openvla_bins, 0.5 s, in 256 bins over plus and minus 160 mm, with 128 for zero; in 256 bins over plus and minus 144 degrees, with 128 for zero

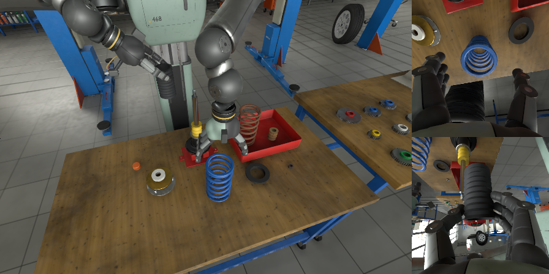R -141 -209 608, 62 30 73, -44 -63 63, 50, tips 0 -37 145, 23 27 147, 0 31 147, -23 26 147. L 48 47 586, 2 69 72, 100 -2 -1, 126, tips 0 73 145, 23 -71 147, 0 -71 147, -23 -71 146. Base. Camera 686, -2 -70 -72

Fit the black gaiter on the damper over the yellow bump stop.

193 106 88 128 131 131 72 128 128 128 128 128 128 128 128 128 128 128 128 128 128 128 128 128 128 255 128 128 128 128 128 128 128 128 128 128 128 128 128 128 128
